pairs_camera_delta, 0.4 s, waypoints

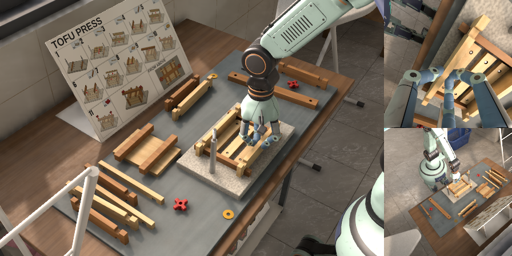R 168 35 1113, 6 76 64, -83 -33 46, 7, tips 0 -16 146, 5 7 144, -7 6 143. Base. Camera 848, 1 -74 -68

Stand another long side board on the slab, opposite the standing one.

position x=+0 y=+3 z=+3 grip=-7 thumb thumb_x=+0 thumb_y=+0 thumb_z=+0 index index_x=+0 index_y=+0 index_z=+0 middle middle_x=+0 middle_y=+0 middle_z=+0 | base forward=+0 left=+0 turn_left=+0.0
